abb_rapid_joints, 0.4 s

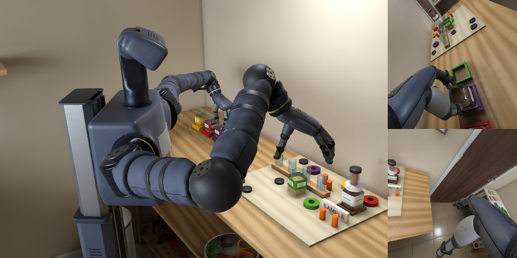R joints 110 45 -75 116 -99 98 -111, 486 -148 390, 0 0 -100, 100 0 0, 96, tips 15 -12 123, 21 106 124, 4 106 125, -13 107 122, -28 104 102. L joints 121 100 -129 36 129 -92 -108, 233 751 111, 0 0 -100, -72 69 0, 40, tips 15 -17 124, 24 -72 125, 6 -72 125, -10 -43 56, -22 -42 51. Torso joints 665. Base. Camera 360 -1087 857, -13 91 -39, 99 12 -5
T_ROB_R: MoveAbsJ [110.4,44.7,-75.3,115.6,-99.4,97.6,-111.2], vmax, fine, tool0;
T_ROB_R: g_MoveTo 96.0;
T_ROB_R: Set_thumb [14.9,-12.0,123.1];
T_ROB_R: Set_index [21.1,105.6,124.2];
T_ROB_R: Set_middle [4.0,106.3,125.3];
T_ROB_R: Set_ring [-12.5,106.7,121.6];
T_ROB_R: Set_little [-28.1,104.4,102.2];
T_ROB_L: MoveAbsJ [121.2,99.7,-129.3,36.2,129.2,-92.0,-107.9], vmax, fine, tool0;
T_ROB_L: g_MoveTo 40.2;
T_ROB_L: Set_thumb [15.4,-17.1,124.5];
T_ROB_L: Set_index [24.3,-72.2,125.4];
T_ROB_L: Set_middle [6.3,-72.3,125.0];
T_ROB_L: Set_ring [-9.9,-43.2,55.7];
T_ROB_L: Set_little [-21.8,-42.1,50.7];
Set_torso [665.3];
Set_base [0.0,0.0,0.0];

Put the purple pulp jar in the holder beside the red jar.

T_ROB_R: MoveAbsJ [110.4,44.8,-75.3,115.6,-99.4,97.5,-111.2], vmax, fine, tool0;
T_ROB_L: MoveAbsJ [120.3,100.4,-126.0,37.2,127.2,-92.5,-106.6], vmax, fine, tool0;
T_ROB_L: g_MoveTo 51.6;
T_ROB_L: Set_thumb [15.4,-11.2,124.6];
T_ROB_L: Set_index [24.3,-79.7,125.4];
T_ROB_L: Set_middle [6.3,-79.7,125.1];
T_ROB_L: Set_ring [-10.0,-42.6,56.0];
T_ROB_L: Set_little [-21.2,-41.3,51.4];
